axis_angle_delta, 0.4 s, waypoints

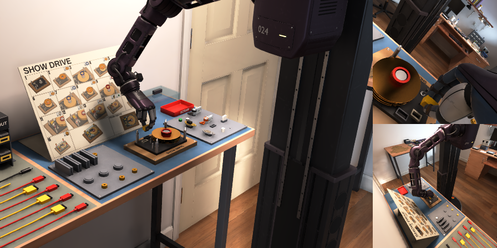R 185 -421 83, -2 10 -99, -17 98 11, 8, tips 13 29 104, 19 50 105, 6 50 105, -9 34 48, -18 34 43. Base. Camera 1024 763 754, -59 -69 -41, -78 63 6

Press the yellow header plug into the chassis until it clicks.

position: 0.8 0.0 -2.2; rotation: -0.10 -0.67 -0.74 0.2; gripper: 0.0; thumb: 0.2 1.9 -0.8; index: -0.1 -0.9 -0.3; middle: -0.1 -0.9 -0.4; ring: 0.0 0.0 0.1; little: 0.0 0.0 0.0
base: 0.0 0.0 0.0
